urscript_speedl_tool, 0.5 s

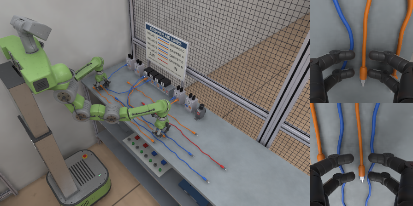R 51 1197 995, -1 100 1, 67 0 74, 22, tips 18 -19 131, 18 19 131, -18 19 130, -18 -19 131. L -422 1216 1497, 2 100 0, -78 1 -63, 21, tips 18 19 131, 18 -18 130, -18 -19 131, -18 19 131. Base. Camera 1217, 0 68 73, 100 -1 0

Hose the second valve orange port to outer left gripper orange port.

speedl(in_tool([0.001, 0.000, 0.042, 0.01, -0.01, 0.00]), a=5) # right
rq_move(210) # right
set_thumb([0.000, 0.000, 0.000]) # right
set_index([0.000, 0.000, 0.000]) # right
set_middle([0.000, 0.000, 0.000]) # right
set_ring([0.000, 0.000, 0.000]) # right
speedl(in_tool([0.000, 0.000, 0.000, 0.00, 0.00, 0.00]), a=5) # left
rq_move(198) # left
set_thumb([0.000, 0.000, 0.000]) # left
set_index([0.000, -0.002, 0.002]) # left
set_middle([0.000, 0.000, 0.000]) # left
set_ring([0.000, 0.000, 0.000]) # left
set_base([0.000, 0.000, 0.000])
